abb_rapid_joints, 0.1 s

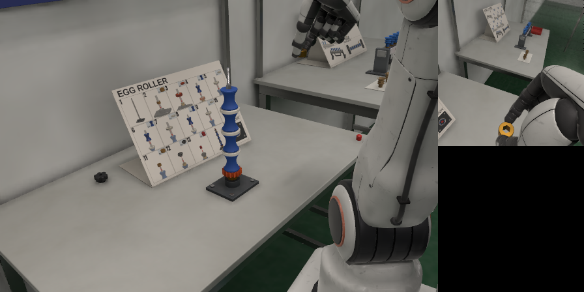R joints 54 -21 115 -26 51 43, 362 -409 388, 43 -5 -90, -11 -99 0, 11, tips 22 43 176, 23 86 178, 10 64 89, -14 61 79, -31 59 72. Torso joints 405. Base. Camera -34 513 617, 52 -73 -44, -82 -57 -5
MoveAbsJ [54.3,-21.1,114.5,-25.7,50.9,42.9], vmax, fine, tool0;
g_MoveTo 11.1;
Set_thumb [21.9,42.8,176.4];
Set_index [22.6,85.9,178.0];
Set_middle [9.7,64.5,88.8];
Set_ring [-14.3,60.9,79.4];
Set_little [-31.3,59.2,72.0];
Set_torso [405.0];
Set_base [0.0,0.0,0.0];

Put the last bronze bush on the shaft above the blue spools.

MoveAbsJ [46.3,-21.9,112.2,-39.4,60.0,56.9], vmax, fine, tool0;
g_MoveTo 0.0;
Set_thumb [23.8,58.9,172.3];
Set_index [25.2,69.5,172.7];
Set_middle [9.6,63.8,89.1];
Set_ring [-14.7,60.9,79.3];
Set_little [-30.5,58.9,72.5];
Set_base [0.0,0.2,0.0];
